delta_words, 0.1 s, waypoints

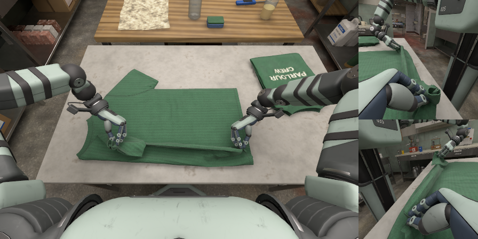R 229 583 197, 0 55 -83, -100 3 2, 0, tips 12 28 105, 18 40 105, 4 42 106, -11 39 102. L -218 537 196, 0 62 -78, -100 -6 -4, 0, tips 13 -32 105, 18 -44 106, 3 -41 106, -10 -39 103. Base. Head 0 62. Camera 641, 0 88 47, 100 0 0

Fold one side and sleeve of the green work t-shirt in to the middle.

R left 2 up 4 near 8 tipaway 2t507540476i496477486m500488493r500499500 L right 5 up 15 near 15 tipaway 0t506460474i497525486m501512493r500500500 B499500500 E500499
